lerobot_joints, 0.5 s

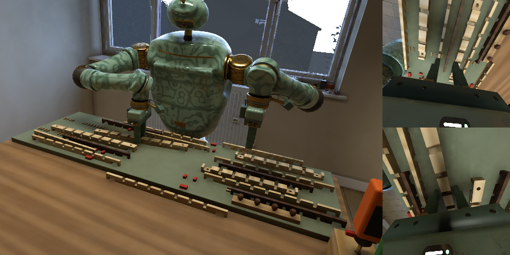R joints 92 20 -82 109 -142 120 -53, 459 -40 812, 0 0 -100, 99 14 0, 36. L joints 79 67 -47 112 143 -143 7, 480 365 904, 0 0 -100, 100 0 0, 30. Torso joints 186. Base. Camera 1196 416 1231, -87 -30 -39, -36 93 8
{"right_j1.pos": 91.8, "right_j2.pos": 20.5, "right_j3.pos": -82.2, "right_j4.pos": 108.5, "right_j5.pos": -142.5, "right_j6.pos": 119.6, "right_j7.pos": -52.6, "right_grip.pos": 32, "left_j1.pos": 79.1, "left_j2.pos": 66.6, "left_j3.pos": -47.4, "left_j4.pos": 111.9, "left_j5.pos": 142.5, "left_j6.pos": -142.7, "left_j7.pos": 6.9, "left_grip.pos": 28, "t1.pos": 186.0, "forward.pos": 0.0, "left.pos": 0.0, "turn_left.pos": 0.0}

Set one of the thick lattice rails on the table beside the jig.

{"right_j1.pos": 92.4, "right_j2.pos": 20.5, "right_j3.pos": -82.0, "right_j4.pos": 108.5, "right_j5.pos": -142.1, "right_j6.pos": 120.0, "right_j7.pos": -52.7, "right_grip.pos": 0, "left_j1.pos": 79.1, "left_j2.pos": 66.6, "left_j3.pos": -47.4, "left_j4.pos": 111.9, "left_j5.pos": 142.6, "left_j6.pos": -142.7, "left_j7.pos": 6.9, "left_grip.pos": 28, "t1.pos": 185.9, "forward.pos": -0.1, "left.pos": 0.1, "turn_left.pos": 0.0}
